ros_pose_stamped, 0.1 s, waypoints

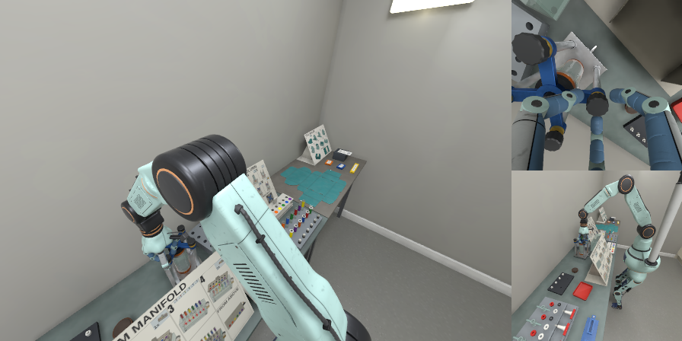R 506 95 211, 0 1 -100, -23 97 1, 39, tips 0 -28 147, 24 14 147, -24 14 147. Base. Camera 29 143 804, 57 -63 -53, -74 -67 0
pose: {position: {x: 0.5057, y: 0.0954, z: 0.2106}, orientation: {x: 0.116, y: -0.993, z: -0.003, w: 0.001}}
gripper: {position: 0.0395}
thumb: {thumb_x: 0.0000, thumb_y: -0.0278, thumb_z: 0.1465}
index: {index_x: 0.0238, index_y: 0.0141, index_z: 0.1466}
middle: {middle_x: -0.0240, middle_y: 0.0140, middle_z: 0.1466}
base: {forward: 0.0000, left: 0.0000, turn_left: 0.000}

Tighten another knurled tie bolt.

pose: {position: {x: 0.5055, y: 0.0961, z: 0.2100}, orientation: {x: 0.445, y: -0.896, z: -0.001, w: 0.000}}
gripper: {position: 0.0404}
thumb: {thumb_x: 0.0000, thumb_y: -0.0276, thumb_z: 0.1465}
index: {index_x: 0.0245, index_y: 0.0146, index_z: 0.1467}
middle: {middle_x: -0.0238, middle_y: 0.0140, middle_z: 0.1467}
base: {forward: 0.0000, left: 0.0002, turn_left: 0.000}
